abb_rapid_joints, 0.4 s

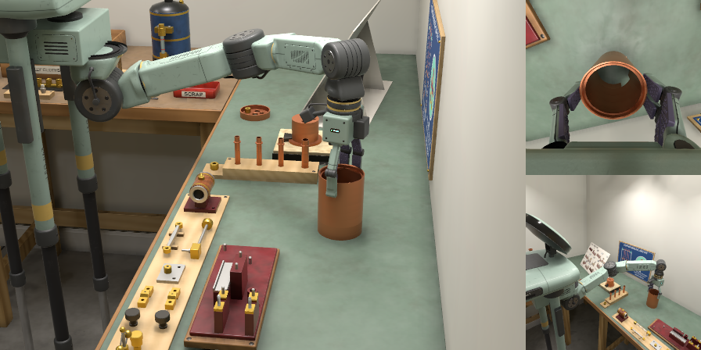R joints -5 107 86 59 77 102 142, 797 -276 110, 0 0 -100, 30 95 0, 88. Torso joints 611. Camera 852 -1664 783, -13 89 -43, 99 14 -1
MoveAbsJ [-5.2,106.8,86.4,59.4,77.2,101.5,141.8], vmax, fine, tool0;
g_MoveTo 88.4;
Set_torso [611.4];

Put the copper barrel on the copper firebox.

MoveAbsJ [-4.9,108.0,85.8,58.2,76.7,102.8,141.8], vmax, fine, tool0;
g_MoveTo 78.8;
